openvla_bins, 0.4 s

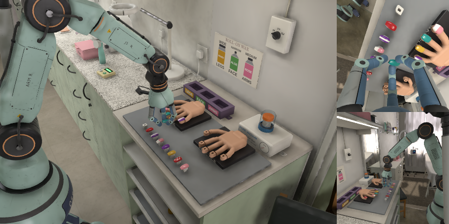R -14 31 1057, 11 77 63, 84 -42 36, 19, tips 0 -21 147, 14 7 148, -14 6 147. Base. Camera 1619, -1 -82 -58

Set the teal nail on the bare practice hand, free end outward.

185 152 93 106 111 155 7 128 128 128 128 128 128 128 128 128 128 128 128
